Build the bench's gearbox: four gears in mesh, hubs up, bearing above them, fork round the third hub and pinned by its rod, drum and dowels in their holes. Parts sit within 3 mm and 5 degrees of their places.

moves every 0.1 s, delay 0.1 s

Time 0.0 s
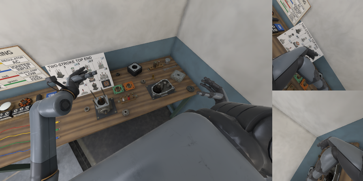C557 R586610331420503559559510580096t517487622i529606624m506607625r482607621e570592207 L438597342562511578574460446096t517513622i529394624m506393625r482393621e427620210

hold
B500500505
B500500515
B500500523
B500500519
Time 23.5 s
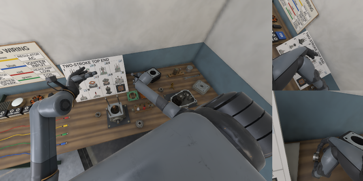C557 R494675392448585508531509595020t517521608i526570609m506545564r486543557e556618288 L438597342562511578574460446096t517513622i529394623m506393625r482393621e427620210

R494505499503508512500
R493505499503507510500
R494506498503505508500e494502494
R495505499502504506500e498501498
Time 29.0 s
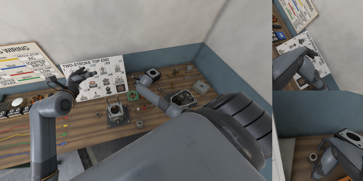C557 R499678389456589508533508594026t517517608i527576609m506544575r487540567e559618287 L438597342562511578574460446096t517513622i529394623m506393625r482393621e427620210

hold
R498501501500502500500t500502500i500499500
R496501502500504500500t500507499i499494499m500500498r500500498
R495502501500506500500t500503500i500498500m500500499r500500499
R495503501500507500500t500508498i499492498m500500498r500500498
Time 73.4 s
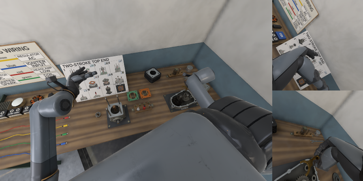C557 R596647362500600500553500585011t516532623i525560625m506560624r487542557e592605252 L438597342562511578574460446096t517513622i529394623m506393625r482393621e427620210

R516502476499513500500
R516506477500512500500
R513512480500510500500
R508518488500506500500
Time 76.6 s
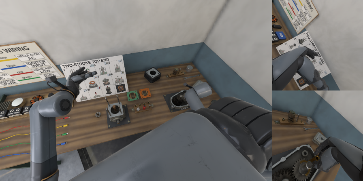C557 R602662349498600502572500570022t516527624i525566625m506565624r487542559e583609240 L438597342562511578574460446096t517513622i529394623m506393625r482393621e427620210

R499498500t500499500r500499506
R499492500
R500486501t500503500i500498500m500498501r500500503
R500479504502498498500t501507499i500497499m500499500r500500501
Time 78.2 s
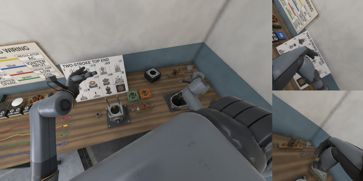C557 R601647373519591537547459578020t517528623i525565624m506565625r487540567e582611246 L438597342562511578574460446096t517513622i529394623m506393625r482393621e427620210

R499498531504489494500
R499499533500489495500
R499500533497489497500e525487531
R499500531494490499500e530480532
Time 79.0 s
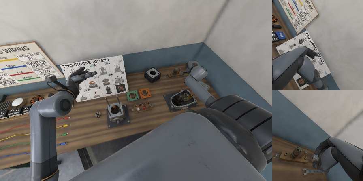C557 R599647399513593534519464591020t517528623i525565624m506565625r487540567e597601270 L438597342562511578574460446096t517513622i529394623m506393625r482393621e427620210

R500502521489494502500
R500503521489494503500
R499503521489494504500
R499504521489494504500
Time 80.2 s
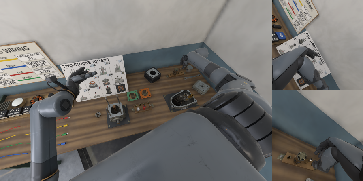C557 R598656419500600500500500600020t517528623i525565624m506565625r487540567e594582309 L438597342562511578574460446096t517513622i529394623m506393625r482393621e428620210

hold
R500500500
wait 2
R499501500
R497505500
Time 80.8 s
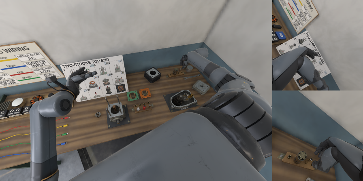C557 R598656419500600500500500600020t517528623i525565624m506565625r487540567e593582309 L438597342562511578574460446096t517513622i529394623m506393625r482393621e427620210

R495510501
R496515501
R497517501
R499514500
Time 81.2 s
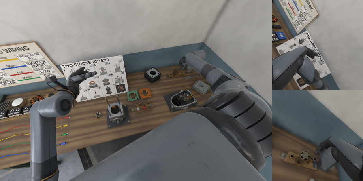C557 R596661419500600500500500600020t517528623i525565624m506565625r487540567e591584310 L438597342562511578574460446096t517513622i529394623m506393625r482393621e427620210

R499512499t500502500i500498500m500497500
R500509500t500504500i500496500m500495500
R500507500m500495500
Rt500504500i500496500m500495500
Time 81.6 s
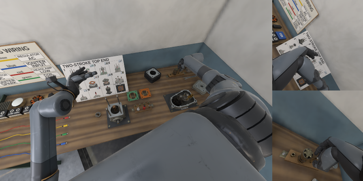C557 R596666419500600500500500600015t517531623i525563624m506561625r487540567e587586312 L438597342562511578574460446096t517513622i529394623m506393625r482393621e427620210

Rt500503500i500496500m500495500
Rt500503500i500496500m500495500
Rt500503500i500496500m500495500
Rt500503500i500496500m500495499
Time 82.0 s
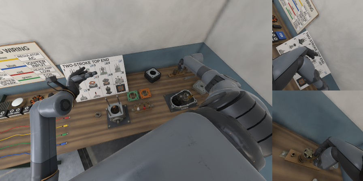C557 R596666419500600500500500600006t517534623i525558624m506556625r487540567e587587312 L438597342562511578574460446096t517513622i529394623m506393625r482393621e427620210

Rt500498500i500496500m500500499
Ri500495500
Rt500505499i500499500m500497499
Rt501513497i500497498m500493498r500500498
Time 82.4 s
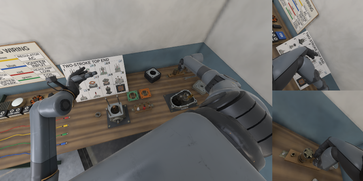C557 R596666419500600500500500600005t517533623i524553625m506555624r487540567e587587312 L438597342562511578574460446096t517513622i529394623m506393625r482393621e427620210

Rt501515495i500496497m500492497r500500497
Rt501512496i500495497m500492496r500500497
Rm500491496r500500497
Rr500500497
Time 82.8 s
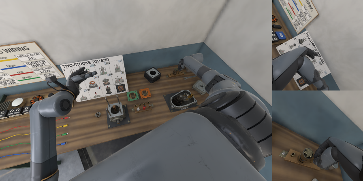C557 R596666419500600500500500600000t518537623i524553623m506554625r487540564e587587312 L438597342562511578574460446096t517513622i529394623m506393625r482393621e427620210

Ri500496499r500500497
hold
Rr500500497
R500495499
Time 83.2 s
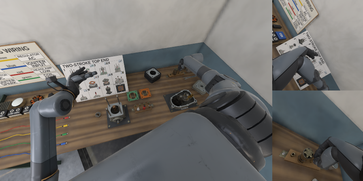C557 R596666419500600500500500600000t518537623i524552623m506553625r487540561e587587312 L438597342562511578574460446096t517513622i529394623m506393625r482393621e427620210

R500489499
R500482500500501500500t500511496m500491495r500501498
R500479498500502500500
R500475494500505500500e521487487
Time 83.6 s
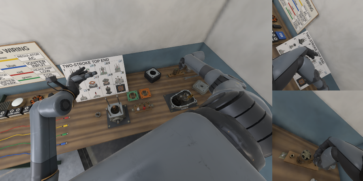C557 R596661419500600500500500600000t518537623i524552623m506553625r487541558e589585310 L438597342562511578574460446096t517513622i529394623m506393625r482393621e427620210

R501474487500507500500t499511497i500497499r500502499
R501475480500509500500t499512496m500491495
R501477476500511501500t500514495i500495498m500490495
R502480472500512501500t500516494i500494498m500489494
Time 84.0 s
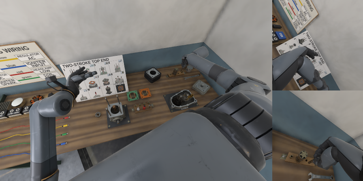C557 R597650412501600500512500599000t517537623i524552624m506553625r486543556e600579303 L438596342562511577574460446096t517513622i529394623m506393625r482393621e427620210

R502483471500513500500t500517494
R502486470499513500500
R502488470499513500500m500488494
R502490471500514500500
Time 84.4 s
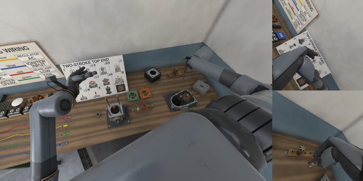C557 R598642400500600500531500595000t517538623i524552624m506553625r486543556e608575291 L438596342562511577574460446096t517513622i529394623m506393625r482393621e427620210

R502491471500514500500
R502492470499513500500
R502494470499513500500
R502495470499514500500t500516494m500487493
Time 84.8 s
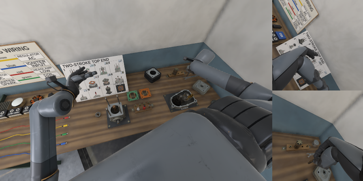C557 R599638387500600500550499587000t517538623i524552624m506553625r486543556e612574280 L438596342562511577574460446096t517513622i529394623m506393625r482393621e427620210

R502496470499514500500
R502496469500513500500
R502497468500513500500
R502499467499513500500
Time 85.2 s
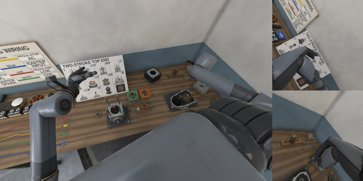C557 R600636373500600501567499575000t517538623i524552624m506553625r486543556e614575270 L438596342562511578574460446096t517513622i529394623m506393625r482393621e427620210

R502500466499513500500e500502478
R502502465499513500500e500500477
R502505465499512500500e499501476
R502509469500510500500e497503479
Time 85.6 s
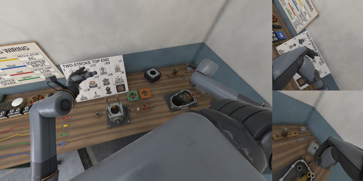C557 R601636359500600500580500560000t517538623i524552624m506553625r486543556e614577260 L438597342562511578574460446096t517513622i529394623m506393625r482393621e427620210

R502512476500508500500
R501513485499506500500t499513495i500497498
R500512493499503500500t498510496i500498499m500489493
R500508498
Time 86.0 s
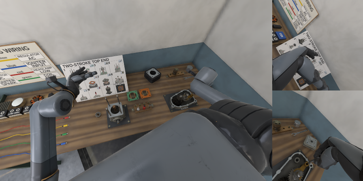C557 R602641350500600500586500551000t517538623i524552623m506553625r486543556e613578253 L438597342562511578574460446096t517513622i529394623m506393625r482393621e427620210

R500504500
R500502500m500490494
hold
hold
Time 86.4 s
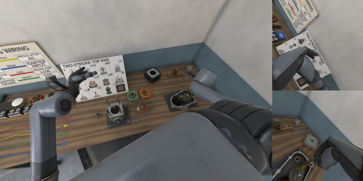C557 R602643349500600500586500551000t517537623i524552624m506553624r486543556e612579253 L438597342562511578574460446096t517513622i529394623m506393625r482393621e427620210

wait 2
R499500501500501499500
R499501501500501496500
R499502501500500495500
R499504501
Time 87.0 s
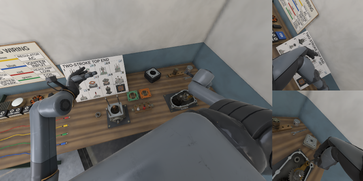C557 R602644350504600500587497550000t517537623i524552624m506553624r486543556e612580254 L438597342562511578574460446096t517513622i529394623m506393625r482393621e427620210

R498505500500500498500
R499505500500500498500
R499505500
R500506500
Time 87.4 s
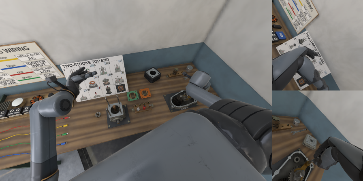C557 R601646350507600500586494550000t517537623i524552624m506553624r486543556e612581255 L438597342562511578574460446096t517513622i529394623m506393625r482393621e427620210

R500506500
R500505500t499511497i500499500m500489494
R500505499
R500506499e501499501
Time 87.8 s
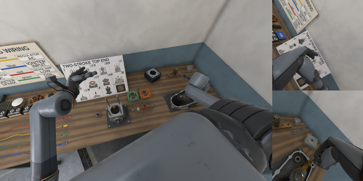C557 R601648350507600500586494550000t517537623i524553624m506553624r486543556e611582256 L438597342562511578574460446096t517513622i529394623m506393625r482393621e427620210

R501506500
R501505500
R500505500
R500506500t499511496i500498499m500488493
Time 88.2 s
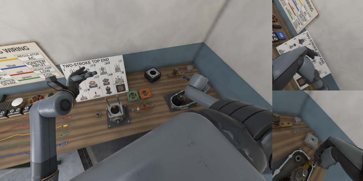C557 R602651350507600500586494550000t517537623i524553624m506553625r486543556e612582256 L438597342562511578574460446096t517513622i529394623m506393625r482393621e427620210

R500506500
R500505500
R500505500
R500505500
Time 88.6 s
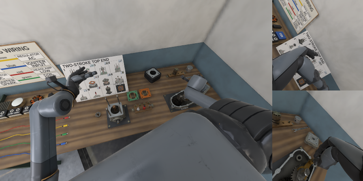C557 R602653350507600500586494550000t517538623i524553624m506553625r486543556e611583256 L438597342562511578574460446096t517513622i529394623m506393625r482393621e427620210

R500505499
R500506499
R500506500
R500505500
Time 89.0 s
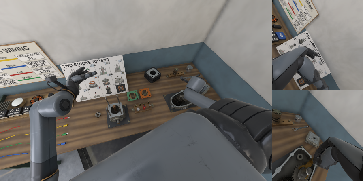C557 R601656350507600499586495550000t517538623i524553624m506553625r486543556e610584256 L438597342562511578574460446096t517513622i529394623m506393625r482393621e427620210

R500504500
R500503500
R500503499500500500500t500513495i500497499m500487492
Rt500515494m500486492
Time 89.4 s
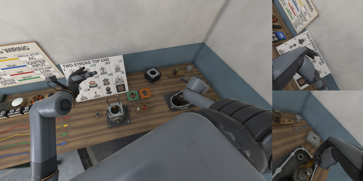C557 R602657350507600500586494550000t517537623i524553624m506553624r486543556e610584257 L438597342562511578574460446096t517513622i529394623m506393625r482393621e428620211

Rt502518493i499493497m500490495
Rt502517494m500491496
Rt501511496i500498498m500496497r500499503
R500502500t500500499i501506500m500504499r500497506
Rt499493501i501510501m500509500r500499506
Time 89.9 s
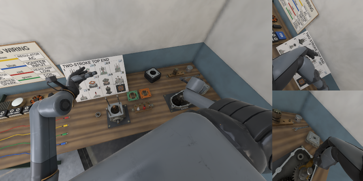C557 R602657350507600500586494550000t518538623i524553623m506554624r487542558e610584257 L438597342562511578574460446096t517513622i529394623m506393625r482393621e428620210

Rt499492501i501509501m500508500r500499506
Rt499492501i501506501m500507500r500500505
Rt500497501i500502501m500502501
R500498499
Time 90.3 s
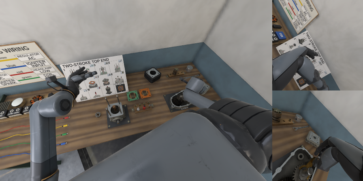C557 R601657350507600500586494550016t517530623i525563624m506563624r487540566e610584257 L438597342562511578574460446096t517513622i529394623m506393625r482393621e427620210

R500494500t500501500i500499500m500499500
R500489500e503494500
R500484500e504492499
R500482500e504492498
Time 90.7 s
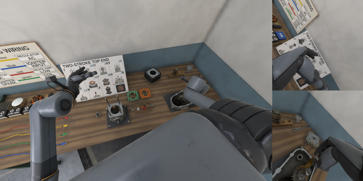C557 R601654350507600500586494550015t517531624i525563625m506563624r487540566e611583256 L438597342562511578574460446096t517513622i529394623m506393625r482393621e427620210

R500485500
R500490500
R500495500
hold
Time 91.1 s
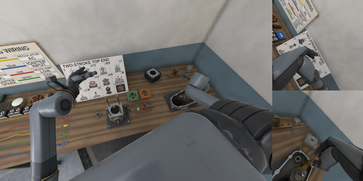C557 R602649350507600500586494550015t517531624i525562625m506563624r487540566e612581256 L438597342562511578574460446096t517513622i529394623m506393625r482393621e428620210

R500500500
hold
Ri500501500
Rt500495501i501508502m500496497
Rt500481502i502522503m500485484
Rt500466501i503534501m500481467
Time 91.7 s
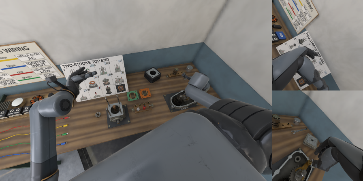C557 R602648350507600500586494550019t517528624i525568626m506560622r487540566e612581256 L438597342562511578574460446096t517513622i529394623m506393625r482393621e427620210

Rt500463497i503533497m500487459
Rm500497469
Rm500501485
hold
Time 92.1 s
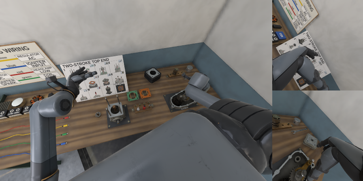C557 R602648350507600500586494550067t517490623i529604624m506544578r487540566e612581256 L438597342562511578574460446096t517513622i529394623m506393625r482393621e427620210

Rm500500498
Rm500500499
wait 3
R503494499502502500500t501509502i500498501
R507489497505503499500t500514502i499492501
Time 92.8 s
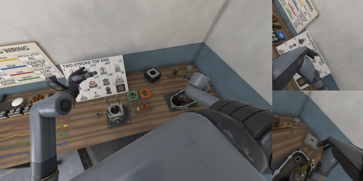C557 R602648350507600500586494550070t516488622i529605624m506544575r487540566e612581256 L438597342562511578574460446096t517513622i529394623m506393625r482393621e427620210

R512489495507504498500t500516497i499489501
R517492493509505497500t500512494i499488500
R520496492511506497500t500511487i499489494
R521499493511506496500t500512487i499489489e497499482
